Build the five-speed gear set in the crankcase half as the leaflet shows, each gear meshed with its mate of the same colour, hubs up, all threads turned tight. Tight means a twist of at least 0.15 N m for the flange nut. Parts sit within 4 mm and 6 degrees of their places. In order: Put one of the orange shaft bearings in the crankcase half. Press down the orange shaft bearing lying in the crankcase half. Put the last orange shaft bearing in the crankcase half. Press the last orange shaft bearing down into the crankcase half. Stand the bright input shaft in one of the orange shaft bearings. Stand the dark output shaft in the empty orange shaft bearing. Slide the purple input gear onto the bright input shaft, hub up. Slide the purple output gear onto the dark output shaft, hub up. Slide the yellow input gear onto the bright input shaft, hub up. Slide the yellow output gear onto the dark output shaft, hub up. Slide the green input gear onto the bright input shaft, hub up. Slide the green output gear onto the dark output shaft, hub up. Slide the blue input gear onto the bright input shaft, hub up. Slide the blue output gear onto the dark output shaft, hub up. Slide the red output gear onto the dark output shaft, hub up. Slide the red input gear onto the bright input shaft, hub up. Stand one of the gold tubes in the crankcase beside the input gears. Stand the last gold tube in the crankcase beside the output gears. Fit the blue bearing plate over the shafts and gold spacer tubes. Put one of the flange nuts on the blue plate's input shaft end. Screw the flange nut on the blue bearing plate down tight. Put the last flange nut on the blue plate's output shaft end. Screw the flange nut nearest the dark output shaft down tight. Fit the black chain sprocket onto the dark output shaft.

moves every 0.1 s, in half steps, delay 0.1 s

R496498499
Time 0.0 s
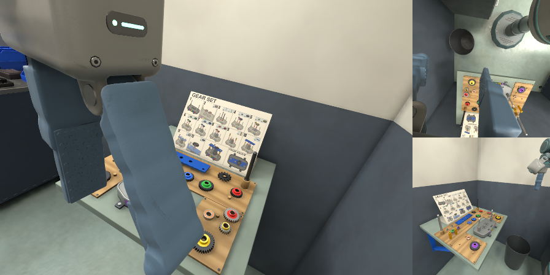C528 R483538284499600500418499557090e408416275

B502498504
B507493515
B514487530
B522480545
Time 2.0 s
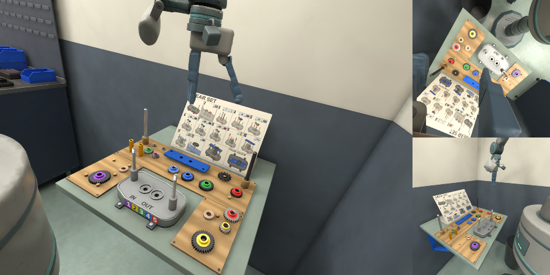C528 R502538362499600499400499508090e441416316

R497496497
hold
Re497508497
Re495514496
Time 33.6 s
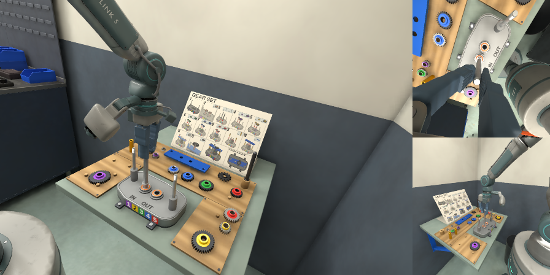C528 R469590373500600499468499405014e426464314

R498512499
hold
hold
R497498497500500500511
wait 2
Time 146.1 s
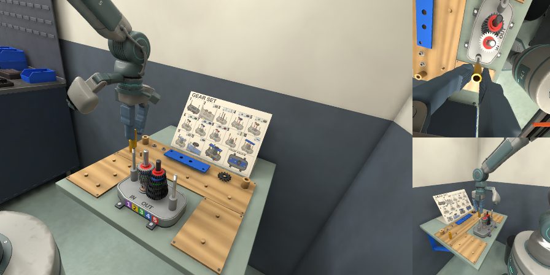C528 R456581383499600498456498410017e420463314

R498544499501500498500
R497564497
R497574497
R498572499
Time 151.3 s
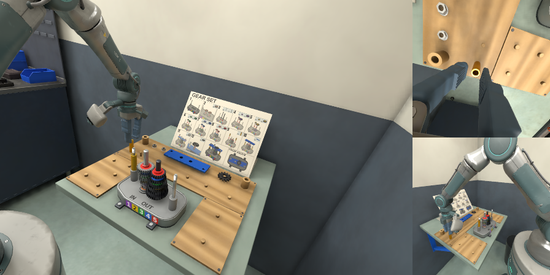C528 R435616434500600499456499410029e422489363

R498518499
R500508500
R502502501
hold
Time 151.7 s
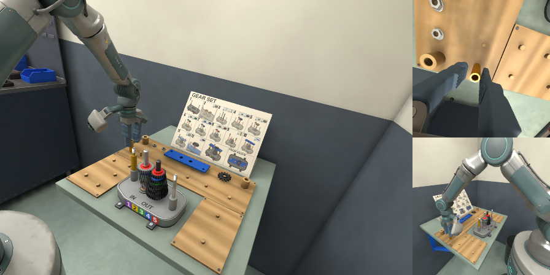C528 R435621434500600499456499410029e422491365

hold
hold
R500496497500500500481
hold
hold
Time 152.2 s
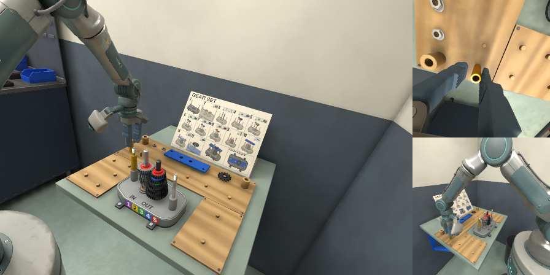C528 R435621435500600499456499410029e423492366

R498498499
hold
hold
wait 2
R500468497
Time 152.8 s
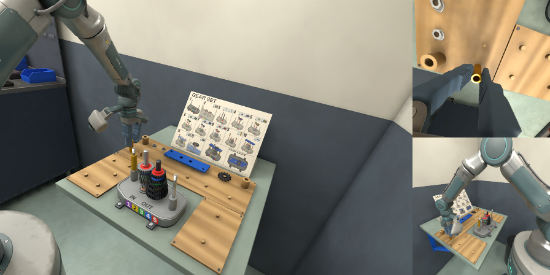C528 R435621435500600499456499410018e423492366

R500436497
R502406494
R506398487
R519400472
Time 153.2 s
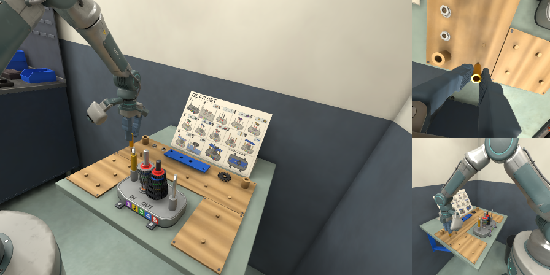C528 R435611434500600499456500410018e422487361

R535410454
R547426437
R555436428
R559448421
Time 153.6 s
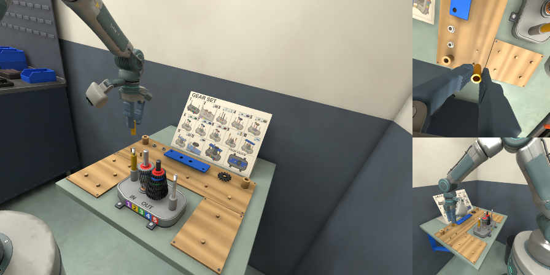C528 R442593427500600500456500410018e423477348

R560456420
R560462417
R561466415
R562470414497500500500
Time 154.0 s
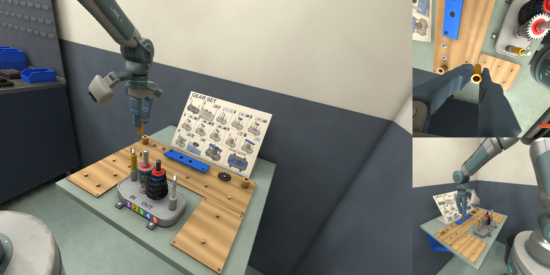C528 R454583411500600500456500410018e425470334

R565474414
R565478414
R565482414
R564484412
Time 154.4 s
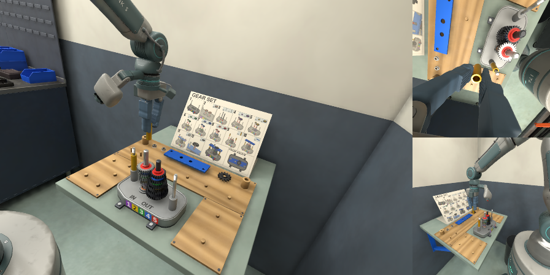C528 R467578394499600499456499410018e426466322

R565486414
R567488412
R567492412
R564498412
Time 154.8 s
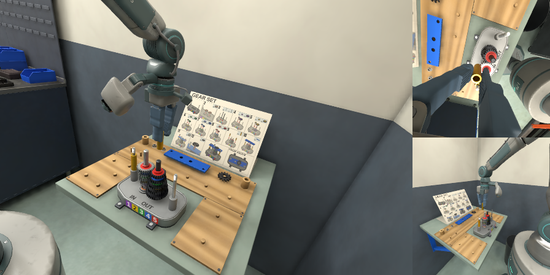C528 R480576376499600500456499410018e427464313

R561502415496500499500
R551510430
R536516449
R518512473
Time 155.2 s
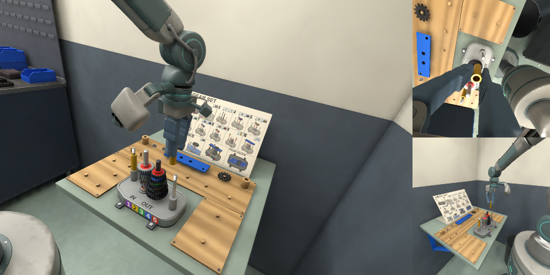C528 R492576360498600499456498410018e429464309

hold
hold
hold
hold
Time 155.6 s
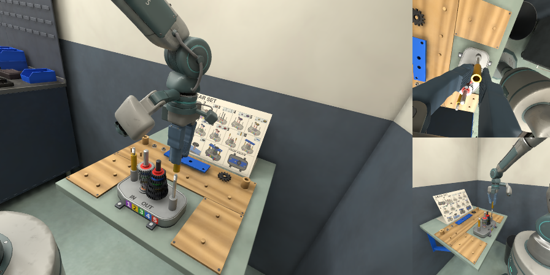C528 R495578357499600498456497410018e430464309

R500510497
R500520497
R498526499501500498500
R498526499
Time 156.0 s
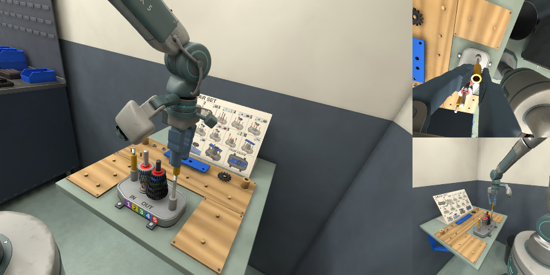C528 R495581357499600498456497410018e432464310

R497544497
R497564497
R498576499
R498574499
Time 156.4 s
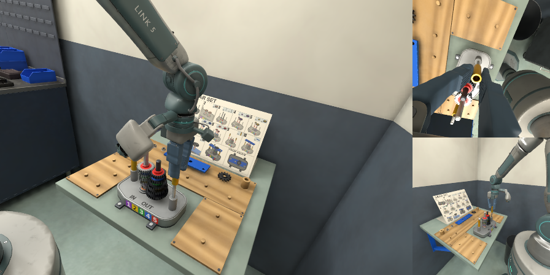C528 R495592357499600498456498410018e436466313

R498556499
R498536499
R498514499
R500504497
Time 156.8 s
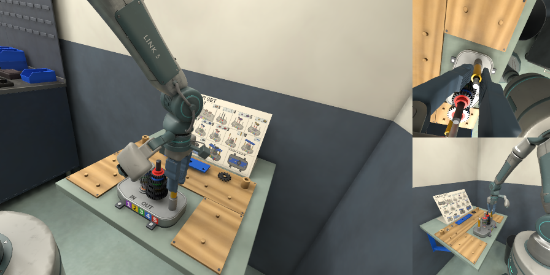C528 R494603357500600498456498410018e442469318

hold
hold
R498498499
hold
hold
hold
R498498499500500500511
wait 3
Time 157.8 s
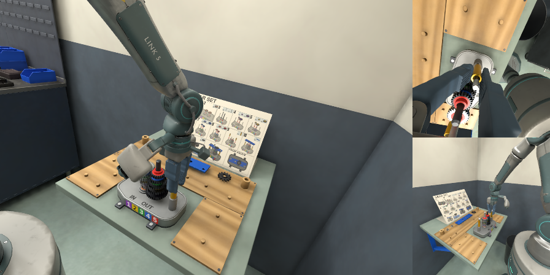C528 R494603357500600498456498410018e442469318

hold
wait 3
R497494495
R495488493
R495462493
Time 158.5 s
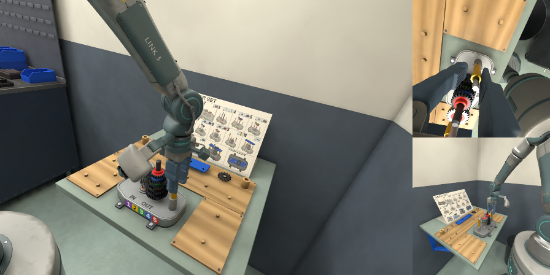C528 R495603356500600498456498410029e442469318

R498436496
R497414497
R497414500
R499434510
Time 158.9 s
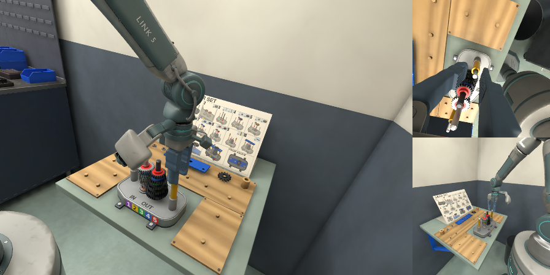C528 R494592356500600498456498410029e436466313

R500464527500500500539
R501498557
R500522582502500501500
R499540598
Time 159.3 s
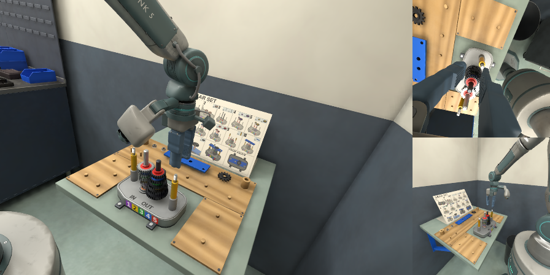C528 R495584362500600498456498410040e434465313

R501546599
R499548598
R501550596
R501552596504500498500
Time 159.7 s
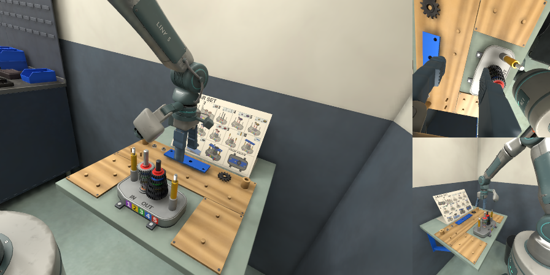C528 R495593382499600498456498410068e442472327

R501554596
R500556594
R500558594
R500562591
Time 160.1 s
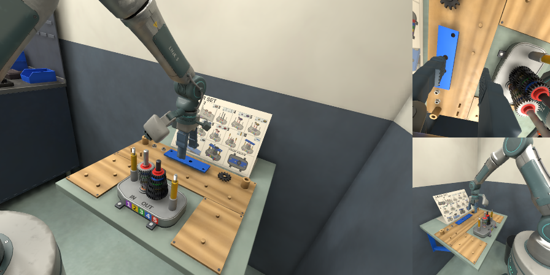C528 R496604401500600499456499410068e449482342

R501562586
R500560569
R500550548
R499528523
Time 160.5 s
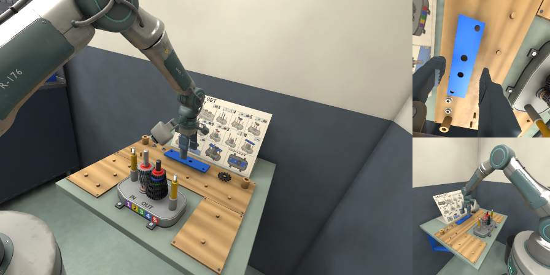C528 R496617419500600498456498410068e453495356

hold
R498496499
R498498499501500498500
hold
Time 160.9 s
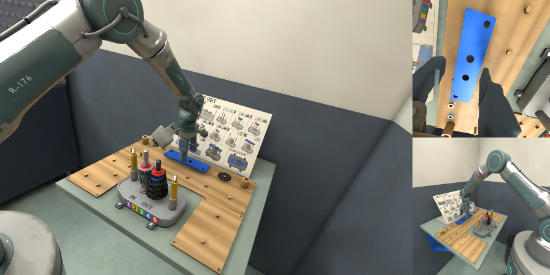C528 R496621422500600499456499410068e454498359

R498498499
R498500496
R498516496
R497532497
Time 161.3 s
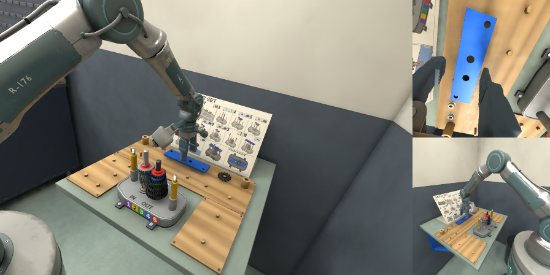C528 R496621422500600500456500410068e454498359

R498538499
R498530499
R500514500
R499504502
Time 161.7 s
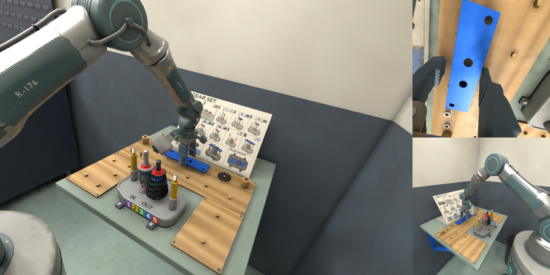C528 R497628422500600499456500410068e455502361

hold
R499496502
R498496499500500500476
R498496499
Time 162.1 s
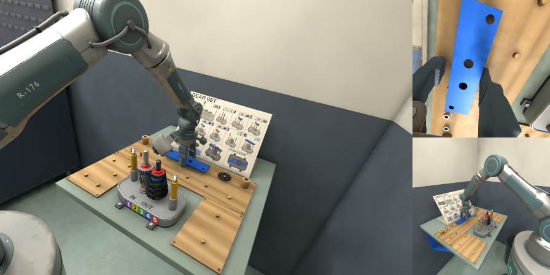C528 R497629422500600499456500410068e456503362

hold
hold
hold
hold
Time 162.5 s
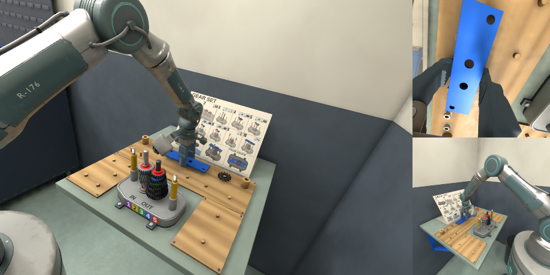C528 R497629422500600499456499410055e456503362

hold
hold
hold
R496496499
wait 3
R495466488
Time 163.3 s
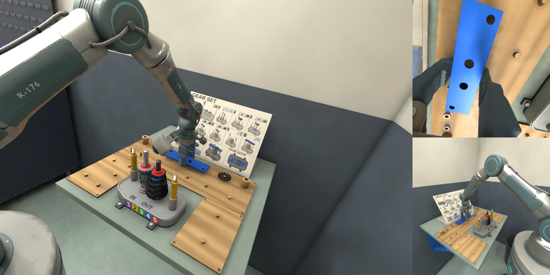C528 R496629423500600499456499410055e456503362

R490434475
R483406459
R477402445
R475402438
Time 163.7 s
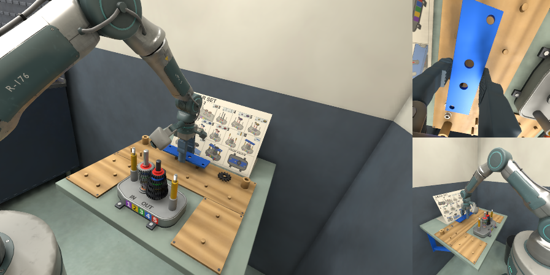C528 R495619418500600500456500410055e452494356

R472406432500500500500
R470412428
R468416424
R466420420
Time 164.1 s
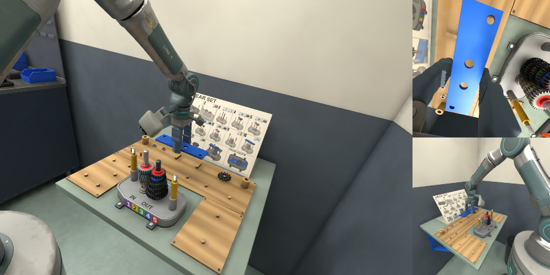C528 R490600405501600500456501410055e444480342

R465424416
R463430412
R461438408
R458454402497500500500
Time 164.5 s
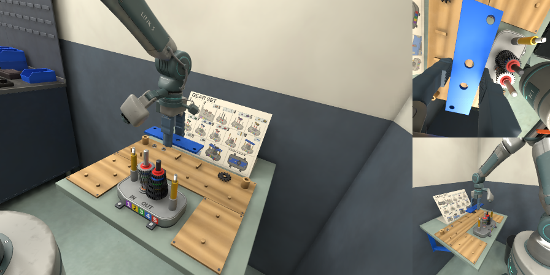C528 R483586389501600500456501410055e434469325

R460472401
R465496413
R472510432
R482512463
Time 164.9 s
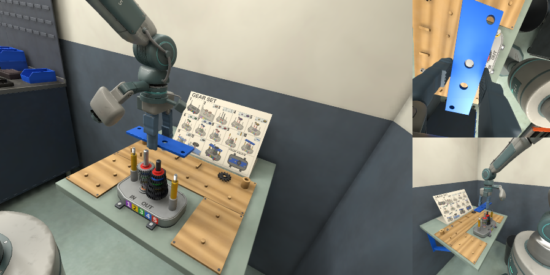C528 R475580370501600500456500410055e423463309

hold
hold
hold
R500496497
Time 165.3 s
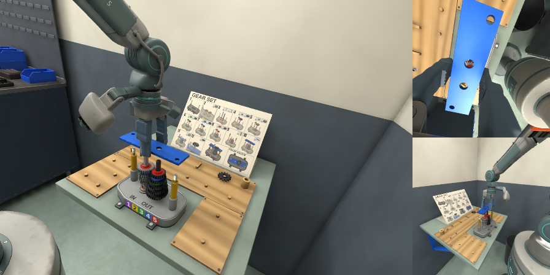C528 R473582366500600499456499410055e422462307

hold
hold
hold
R497508497
R497520497
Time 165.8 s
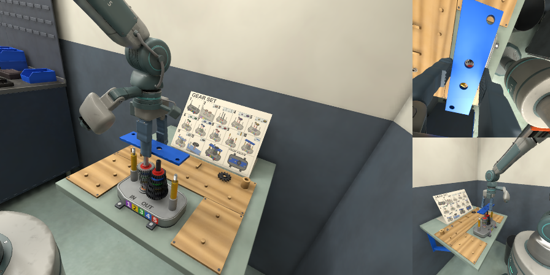C528 R473582366500600499456499410055e422462307

R497528497
R498526499
R497524497
R498522499
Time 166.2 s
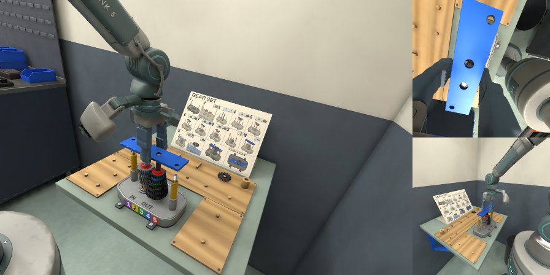C528 R473587365500600499456499410055e424463310

R497520497
R498520499
R497520497
R498522499
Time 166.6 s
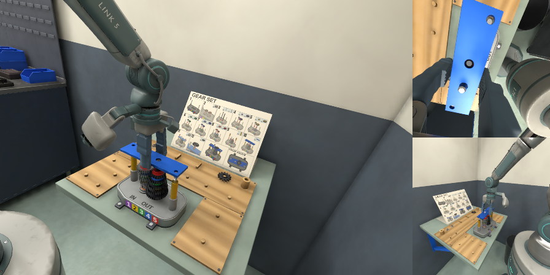C528 R473592365500600499456499410055e427464313

R498524499
R498524499
R497514497
R497504497
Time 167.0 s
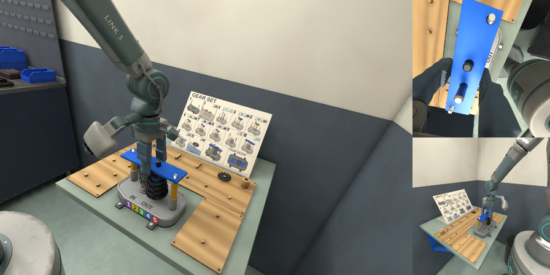C528 R473598366500600499456499410055e429465316

hold
hold
hold
hold
hold
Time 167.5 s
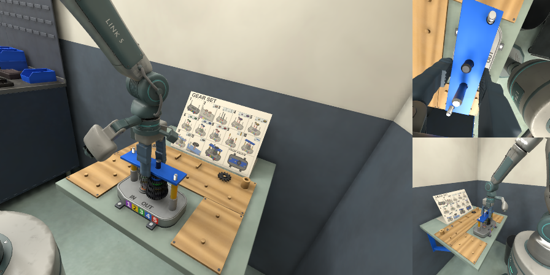C528 R473599365500600499456499410055e430465316

R498498499
hold
hold
R498496499
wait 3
R497498497500500500510
hold
hold
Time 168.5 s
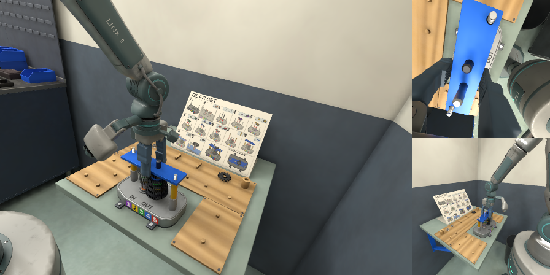C528 R473599366500600499456499410055e430465316

hold
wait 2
R497496495
R497490492
R495464493
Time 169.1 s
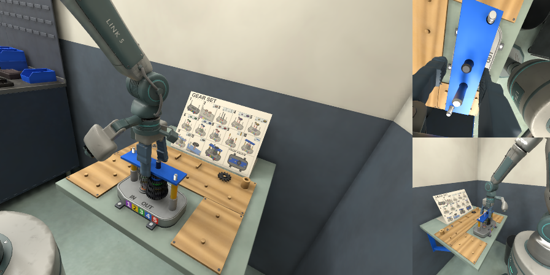C528 R473599365500600499456499410066e430465316

R496434499
R495408512500502500500
R492404530497504500460
R487426560495508503460
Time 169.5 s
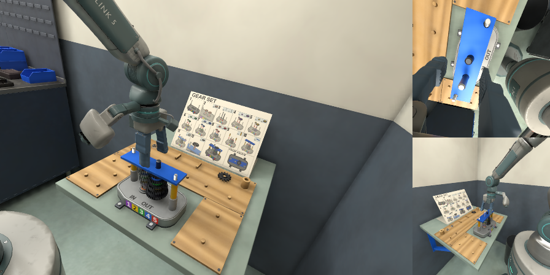C528 R473588366500600499456499410066e424463310

R480460583492514506460
R478498598491516508464
R478524603492516506500
R477542602492514506500
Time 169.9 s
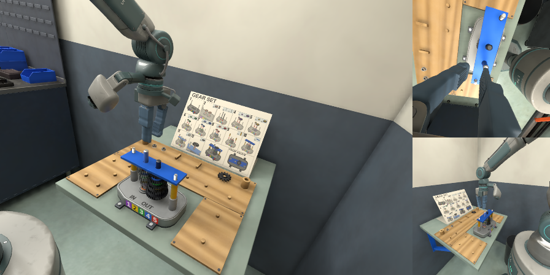C528 R470578381497600494449493414026e426465317

R477550599493514505500
R476556596495516506500
R476560594495516506500
R478562592495514506500
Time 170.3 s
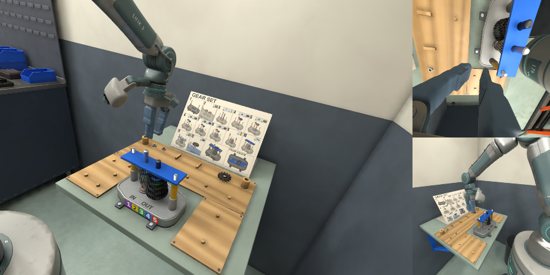C528 R466588401493599488440486421022e433473337

R478564592495514506500
R478564592496514507500
R479566591496514507500
R479566591496514507500
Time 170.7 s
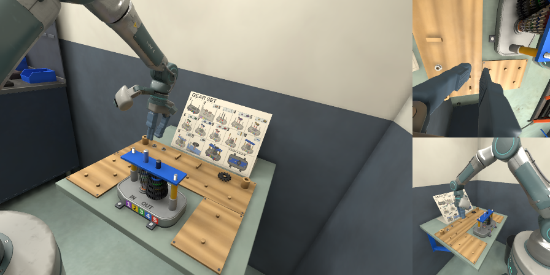C528 R462601420487598484433479428022e437487356

R479568591495514506500
R478566592496514507500
R477564589496514507500
R481552576498512506500
